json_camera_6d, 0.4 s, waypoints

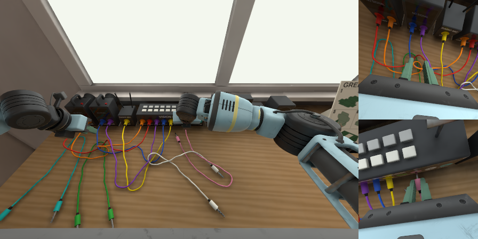R 31 26 599, 1 32 95, 100 0 -1, 13. L -359 46 482, 0 33 94, 100 0 0, 26. Base. Head 0 46. Camera 505, 0 -70 -71
{"right": {"position": [0.031, 0.026, 0.599], "rotation": [0.000, -0.947, 0.322, 1.000, -0.002, -0.006], "gripper": 0.013}, "left": {"position": [-0.359, 0.046, 0.482], "rotation": [0.002, -0.944, 0.331, 1.000, 0.001, -0.003], "gripper": 0.026}, "base": [0.000, 0.000, 0.000], "head": [0.000, 0.798]}

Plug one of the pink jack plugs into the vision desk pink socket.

{"right": {"position": [0.032, 0.007, 0.618], "rotation": [0.007, -0.951, 0.308, 1.000, 0.007, -0.001], "gripper": 0.000}, "left": {"position": [-0.359, 0.045, 0.485], "rotation": [0.001, -0.943, 0.333, 1.000, 0.000, -0.003], "gripper": 0.026}, "base": [0.001, 0.000, 0.000], "head": [0.000, 0.797]}
